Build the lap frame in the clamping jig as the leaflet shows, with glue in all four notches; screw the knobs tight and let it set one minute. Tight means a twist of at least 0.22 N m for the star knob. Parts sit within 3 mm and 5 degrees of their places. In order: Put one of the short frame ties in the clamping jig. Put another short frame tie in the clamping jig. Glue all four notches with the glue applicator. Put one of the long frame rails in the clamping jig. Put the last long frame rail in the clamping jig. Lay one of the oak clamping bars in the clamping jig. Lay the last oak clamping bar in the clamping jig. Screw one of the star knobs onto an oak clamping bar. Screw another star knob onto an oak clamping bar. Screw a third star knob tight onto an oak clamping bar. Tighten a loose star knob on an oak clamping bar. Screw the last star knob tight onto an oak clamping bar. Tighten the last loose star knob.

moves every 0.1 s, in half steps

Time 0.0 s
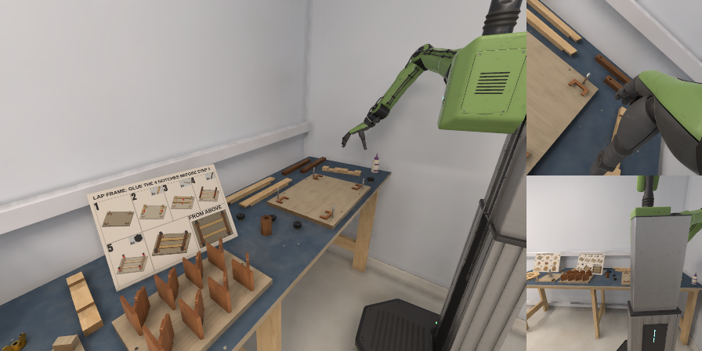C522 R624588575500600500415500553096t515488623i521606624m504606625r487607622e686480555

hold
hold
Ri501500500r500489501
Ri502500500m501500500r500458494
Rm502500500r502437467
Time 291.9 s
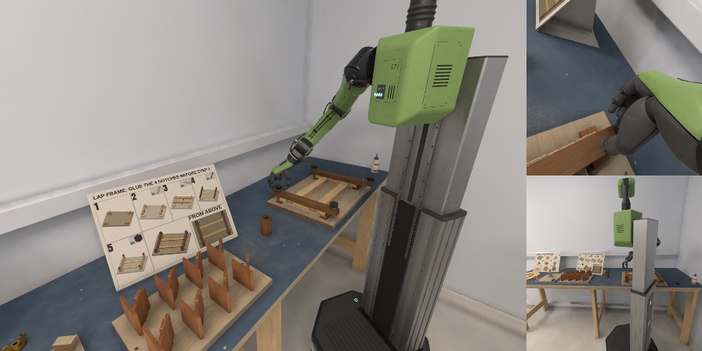C522 R516618509498600500400498501040t516520625i523574626m506575625r490541566e591533549

R503500503
R508500523500500497500
R510500546500498492500m501499500
R502502561
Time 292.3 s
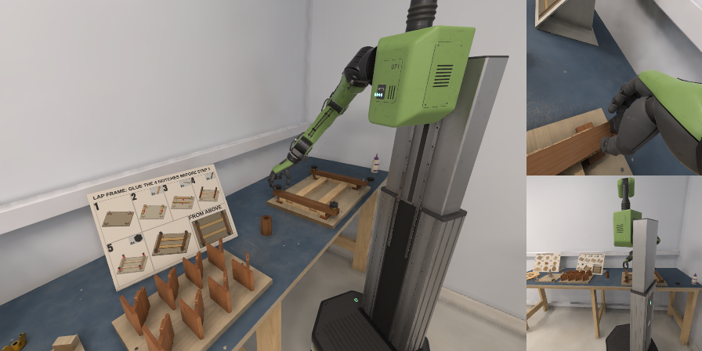C522 R517617512500600500400500500043t515520624i523574626m508582626r490541566e587527553

R492504562503502494500m499491499
R483504543500504500500i499495499m499491498
R474500513498502507500i499494499m499498499
R474498478500502511500i500499500m500501500
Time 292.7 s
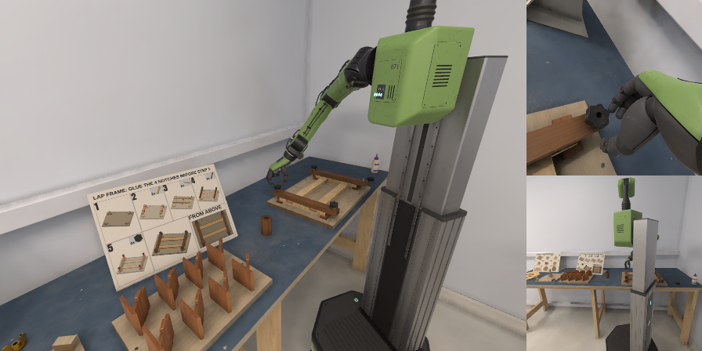C522 R513618521500600500400500501038t515519624i523574625m506572625r490541566e582521555

R480498450501502510500
R495500439501502507500
R510500441500502503500t505503500
R521500461500500497500t506507500
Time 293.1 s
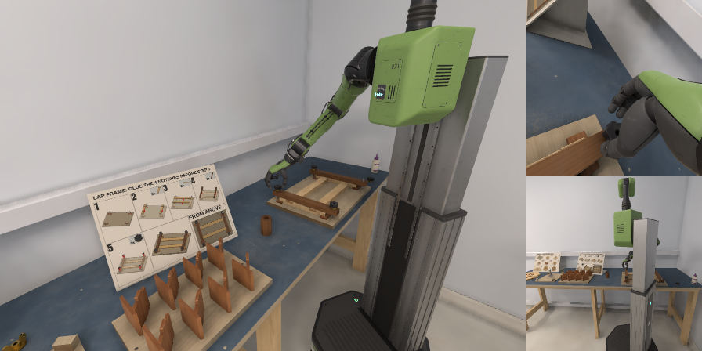C522 R512618511496600501400496502042t514517625i523574626m507574625r490541566e590534549

R529500490500498494500t502503500
R528500523500496492500
R520500547499498490500
R505502561500500492500t499499500
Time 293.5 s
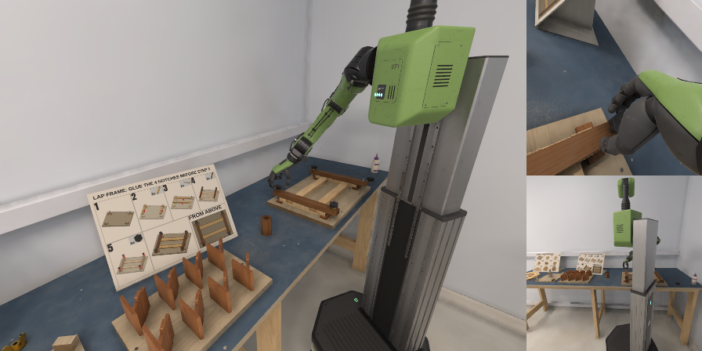C522 R517618512500600500400500500043t516520625i524574626m508582626r490541566e588527553

R491504561m498492499
R482504542500502500500m498492499
R474500513500502506500i499494499m499498500
R474498478501502510500i500499500m500501500
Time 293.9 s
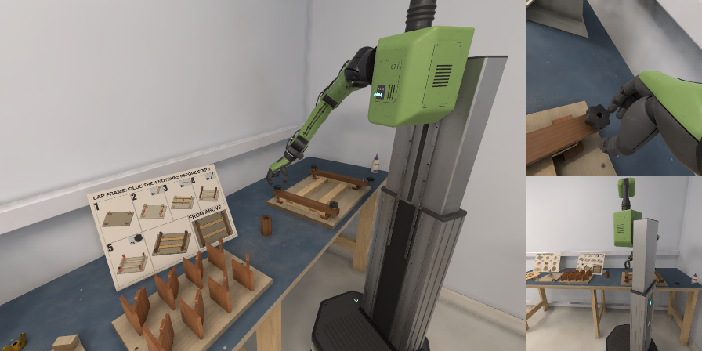C522 R513618521500600500400500501039t515519625i524574625m506573625r490541566e582522555

R480498453501502510500
R496500440501502507500
R510500441500502503500t504503500
R521500461500500497500t506507500
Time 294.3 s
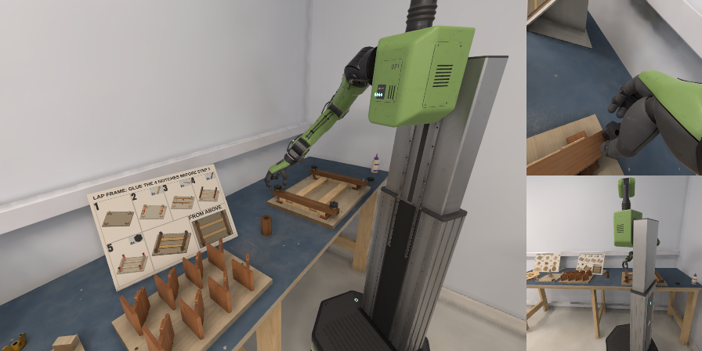C522 R512618511496600501400496502042t513517625i524574626m506575625r490541566e590534549

R530500488500498494500
R529500522499496493500t500501500
R520500547497498491500
R504502562500500492500
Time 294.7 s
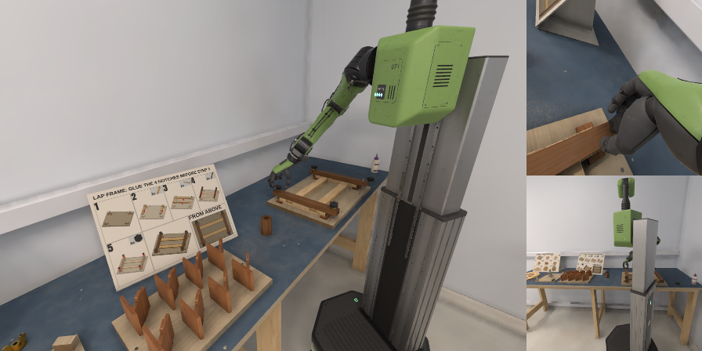C522 R517618512500600500400500500043t515520625i524574626m507582626r490541566e588527552

R491504561t500499500m499491499
R482504542501502501500m500492498
R474500513500502506500i499494499m500498500
R475498479501502510500i500499500m500501500
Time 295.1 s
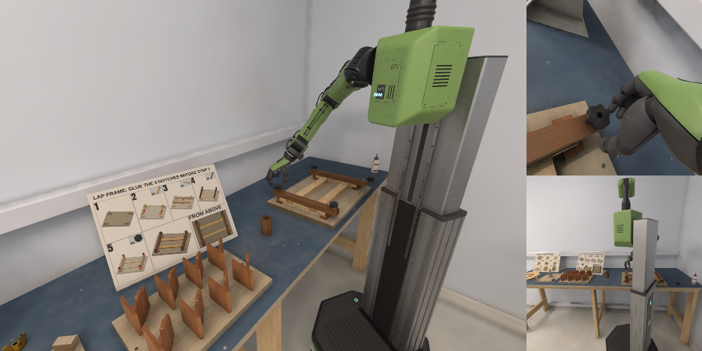C522 R513618521500600500400500501039t515519625i524574625m506573625r490541566e583522555

R480498453501502510500
R495500439501504507500i500501500
R510498441t504503500
R521500461499500499500t505507500
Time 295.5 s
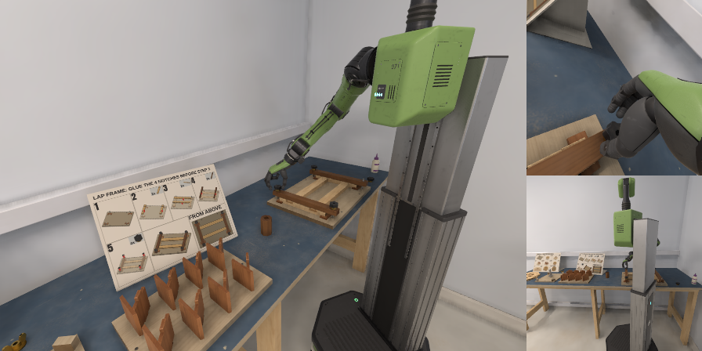C522 R512618511496600501400496503042t514517625i524574625m506574625r490541566e590534549

R529500490500498494500t502503500
R529500522500496492500t500501500
R520500547499496490500
R505502561
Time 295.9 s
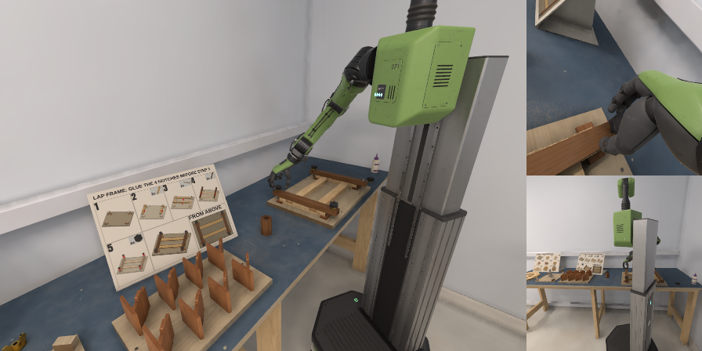C522 R517618512500600500400500500043t515520625i524574625m507582626r490541566e588527552

R491504561500502494500m499491499
R482504542500502500500i499495500m499492499
R475500518500502506500i499494500m500498500
R480498502i500498500m500501500
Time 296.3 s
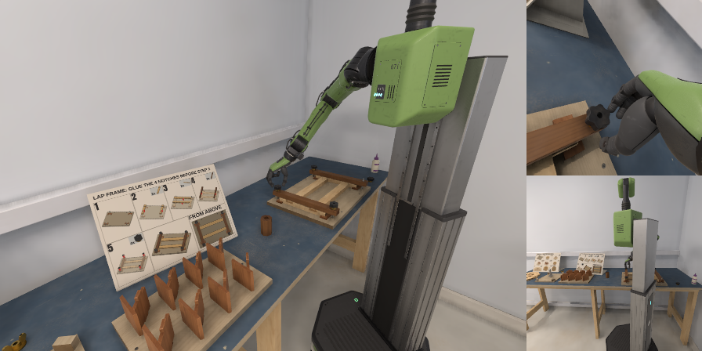C522 R513618521500600500400500501038t515520625i524574626m506573625r490541566e582522555

Ri500500499
Ri500501500
R499500499500500500500
hold
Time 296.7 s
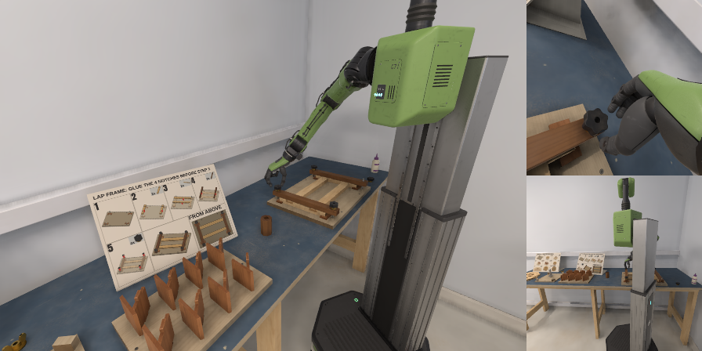C522 R512618521499600500400499501039t515520625i524574625m506574625r490541566e583522554

hold
R494500476501500504500
R490500452500502508500
R498500439500504506500
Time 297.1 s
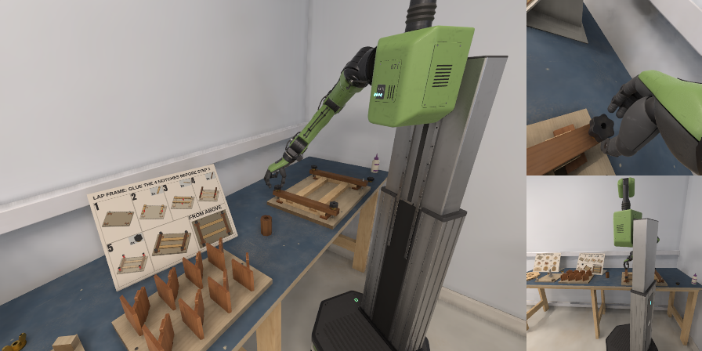C522 R511619517497600501400497502043t510516624i524574626m506574625r490541566e586528552

R510498441
R520500460500500497500t506507500
R529500490500498494500t502503500
R528500523500496492500t500501500
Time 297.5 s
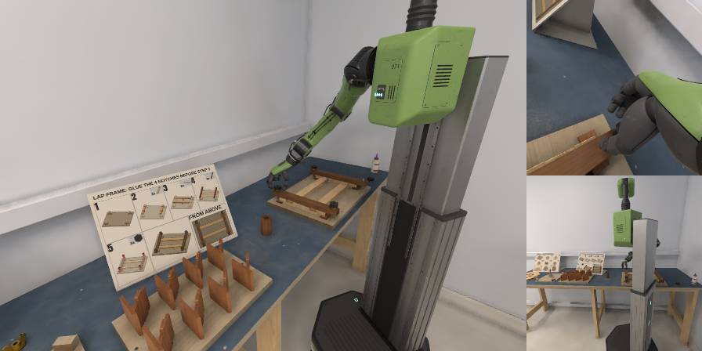C522 R515618508498600501400498502039t516520625i524574626m506574625r490541566e592534549

R520500547500496492500t499499500
R505502561500498492500
R491504561500502494500m499492499
R482504542500502500500m499492499
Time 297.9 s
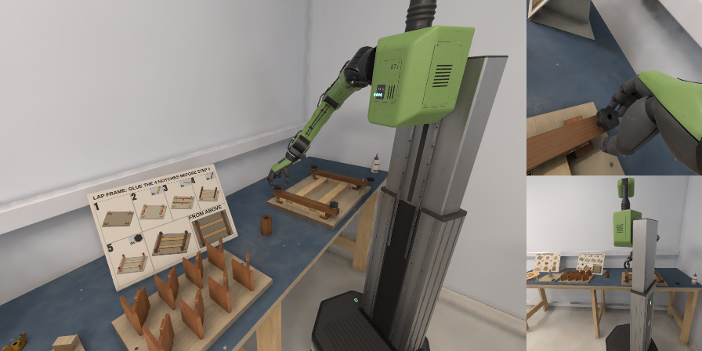C522 R516618518502600500400502500043t515519625i525579626m506575626r490541566e583522555

R474500513500502506500i498494499m500498500
R475498479501502510500i499498500
R480500453501504510500i500500499m500501500
R495500439501504507500i501501500m500501500
